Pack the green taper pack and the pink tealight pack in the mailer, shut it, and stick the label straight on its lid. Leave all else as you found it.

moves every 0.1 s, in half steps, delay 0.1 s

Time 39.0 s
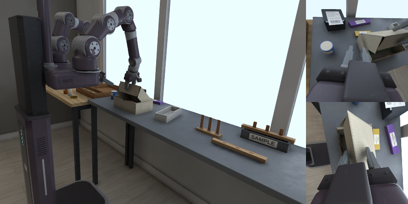C515 R461573602484585550567473569050e457460549 L427573632580553530534501406029e380475614

R492526487522500476500 L547494571555528547504
R490532486525500473500 L548494569555528547500
R488536485526500471497 L548494569556528546503
R491534485524502475500 L549494572556528546500
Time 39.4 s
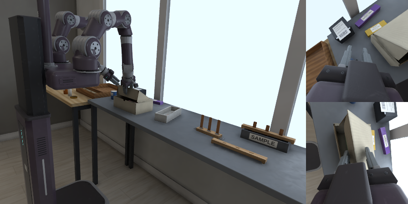C515 R459579600498577564561450562048e454465548 L437572647567564538507545411036e387469610

R492528487519500481500 L548492569556528546503
R492518490507500493500 L546490565554526545500
R494508491495500504511 L543490559550524540500
R489502491481500521500 L533492545537518531500
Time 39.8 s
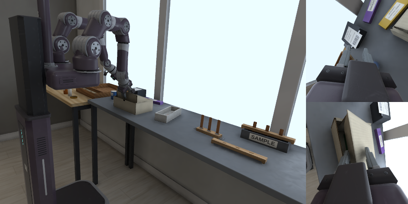C515 R458584598506570571555438556048e452474550 L447571662555566551472572437039e394471607

R488500490470500531519 L521494530525512521500
R486500489464500537500 L510496514514506511500
R485502486464500537511 L502498504
R486506484467500533500
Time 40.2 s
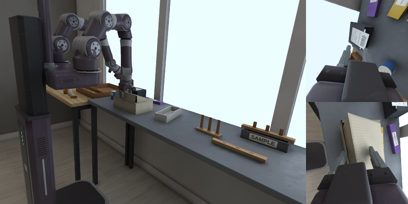C515 R455584596490583555566465567083e454469550 L451570667550565557457576451039e398474607

R488510485469500530500 L498498499
R488520485473498528500
R492524487479498522500
R495524492486500515500
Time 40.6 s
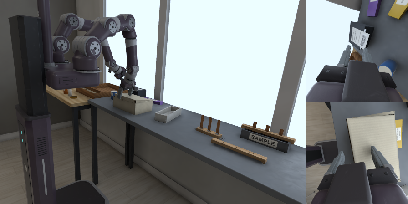C515 R454587594472589537570492571083e459468553 L451570668550565558458576451039e398474607

R497518493490500508503
R496510495495500504500
R498504496
hold
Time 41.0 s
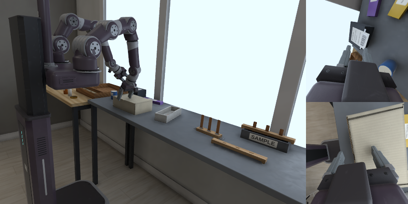C515 R453590593468589532570499572086e461472555 L451570668550564558458576451039e398474607

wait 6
L499498497
hold
hold
hold
R499484497 L501498498
R502462497499502502479
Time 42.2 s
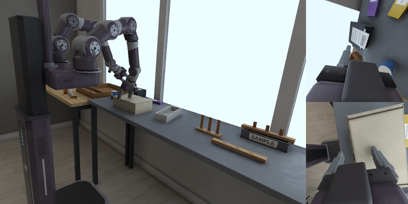C515 R453590593468589532570499572086e461472555 L451570667550564558458576451039e398474607

R521438497499500502500
R544426495499500502467
R578438491
R604458491500498500474
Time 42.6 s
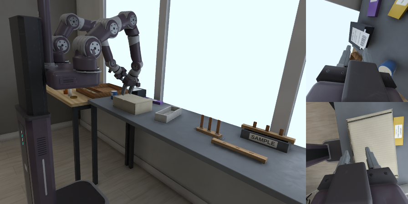C515 R458579593468589532570500571036e461464550 L451570668550565558458576451039e398474607

R613472492
R605478492500498500490
R581482493
R554486494
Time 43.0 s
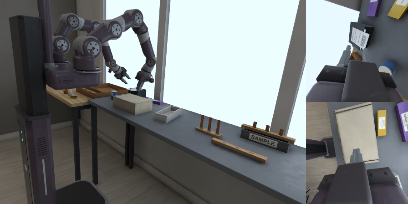C515 R480572592467589532569500572000e471464543 L451570668550565558458576451039e398474607

R524492496
hold
R500498500
hold
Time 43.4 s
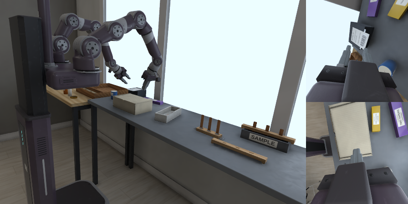C515 R487570591467589532569500572000e474465541 L451570667550564558458576451039e398474607

L500502500500500500504
L503518502
L509540508499500502505
L514562516496500502500
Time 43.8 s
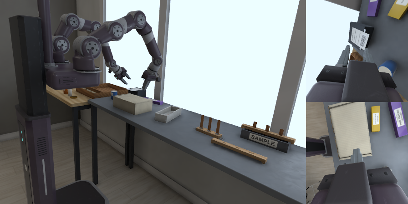C515 R487570591467589532569500572000e474465541 L451572668550565558458576451043e398476607

L516576520495500504500
L517566521495500504500
L520544520
L520520520
